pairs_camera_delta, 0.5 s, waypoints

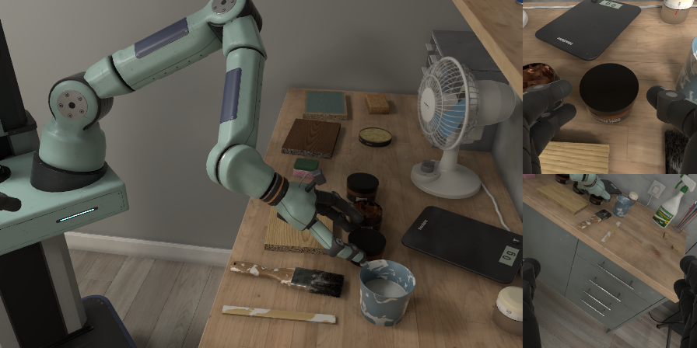R -392 68 729, 88 34 32, 26 22 -94, 152, tips 0 -92 177, 15 90 178, -15 90 178. L 181 124 983, 82 50 27, -3 52 -86, 84, tips 0 54 177, 15 -52 178, -15 -52 178. Camera 670, 0 -86 -52

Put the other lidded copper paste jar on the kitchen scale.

R: position x=+0 y=+0 z=+0 | L: position x=+15 y=+15 z=+9 rotation rx=-0.1 ry=+0.3 rz=-0.3 thumb thumb_x=+0 thumb_y=+0 thumb_z=+0 index index_x=+0 index_y=+0 index_z=+0 middle middle_x=+0 middle_y=+0 middle_z=+0
